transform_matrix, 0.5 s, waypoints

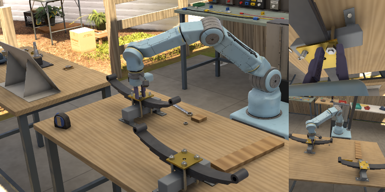R 589 -279 126, 0 0 -100, 100 -3 0, 25. Camera 1645 1115 824, -57 -73 -37, -77 64 -7
matrix: 0.028 1.000 0.001 0.589 1.000 -0.028 0.001 -0.279 0.001 0.001 -1.000 0.126; gripper: 0.025

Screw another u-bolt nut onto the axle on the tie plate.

matrix: -0.880 0.474 0.006 0.583 0.474 0.880 -0.001 -0.268 -0.006 0.002 -1.000 0.127
